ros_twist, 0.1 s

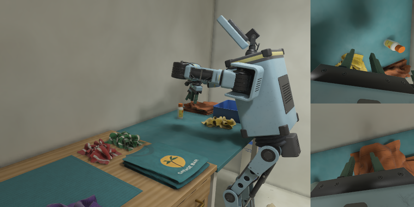R 708 -369 911, 50 -1 -87, 0 -100 1, 46. L 444 5 994, 14 -5 -99, 80 -58 15, 46. Base. Camera -391 1504 1381, 60 -76 -24, -78 -62 2

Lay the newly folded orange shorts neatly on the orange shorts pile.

right_twist: {linear: {x: 0.023, y: 0.020, z: -0.072}, angular: {x: -0.01, y: -0.07, z: 0.00}}
right_gripper: {position: 0.046}
left_twist: {linear: {x: 0.000, y: 0.000, z: 0.000}, angular: {x: 0.00, y: 0.00, z: 0.00}}
left_gripper: {position: 0.046}
cmd_vel: {linear: {x: 0.000, y: 0.000}, angular: {z: 0.00}}
